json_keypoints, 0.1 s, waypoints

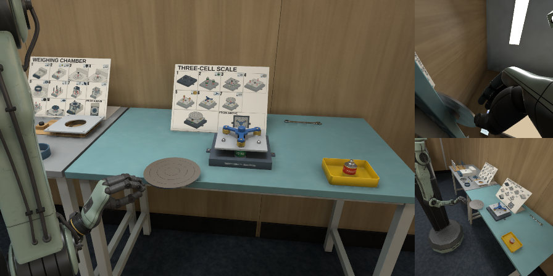R 239 295 870, 95 29 -12, 12 4 99, 20, tips 20 36 148, 27 76 150, 5 76 150, -16 76 146. Base. Camera 300 -480 1405, 18 88 -44, 98 -20 0
{"arm": {"points": [124.7, 259.9, 884.6, 236.3, 294.0, 850.0, 241.0, 295.4, 890.1], "thumb": [19.6, 36.4, 148.4], "index": [27.3, 76.0, 150.3], "middle": [5.3, 75.8, 150.1], "ring": [-16.2, 76.4, 145.6]}, "base": [0.0, 0.0, 0.000]}

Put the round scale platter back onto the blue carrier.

{"arm": {"points": [149.9, 267.4, 883.0, 261.3, 301.6, 847.7, 266.2, 303.0, 888.6], "thumb": [19.7, 35.9, 148.8], "index": [27.6, 76.0, 149.9], "middle": [5.3, 76.5, 149.7], "ring": [-16.2, 77.2, 145.6]}}
